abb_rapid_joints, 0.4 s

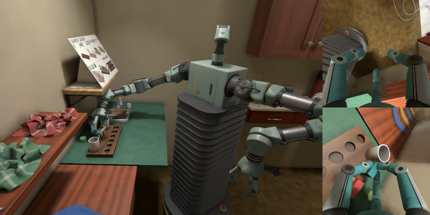R joints 52 47 -49 66 119 -67 24, 648 -305 910, 44 60 -67, 90 -26 36, 16, tips 0 -18 147, 10 6 144, -16 10 147. L joints 25 97 -53 138 95 -79 -50, 245 416 905, 0 0 -100, 50 87 0, 60, tips 0 38 146, 33 -19 146, -33 -19 146. Torso joints 410. Base. Camera 857 648 1511, -52 -74 -43, -82 57 4
T_ROB_R: MoveAbsJ [52.1,46.9,-48.9,65.5,119.3,-67.0,23.6], vmax, fine, tool0;
T_ROB_R: g_MoveTo 16.0;
T_ROB_R: Set_thumb [0.0,-17.7,146.5];
T_ROB_R: Set_index [10.2,6.3,144.1];
T_ROB_R: Set_middle [-15.6,9.8,146.8];
T_ROB_L: MoveAbsJ [24.7,96.6,-52.7,138.0,95.0,-79.3,-50.0], vmax, fine, tool0;
T_ROB_L: g_MoveTo 59.9;
T_ROB_L: Set_thumb [0.0,37.8,146.5];
T_ROB_L: Set_index [32.8,-18.8,146.5];
T_ROB_L: Set_middle [-33.1,-19.1,146.5];
Set_torso [409.7];
Set_base [0.0,0.0,0.0];

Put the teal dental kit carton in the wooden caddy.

T_ROB_R: MoveAbsJ [51.5,46.3,-48.7,64.6,119.2,-66.6,22.5], vmax, fine, tool0;
T_ROB_R: g_MoveTo 1.1;
T_ROB_R: Set_thumb [0.0,-12.8,144.6];
T_ROB_R: Set_index [10.0,6.3,144.1];
T_ROB_R: Set_middle [-11.1,3.9,144.2];
T_ROB_L: g_MoveTo 59.8;
T_ROB_L: Set_thumb [0.0,37.9,146.4];
T_ROB_L: Set_index [32.8,-18.9,146.4];
T_ROB_L: Set_middle [-33.2,-19.2,146.4];
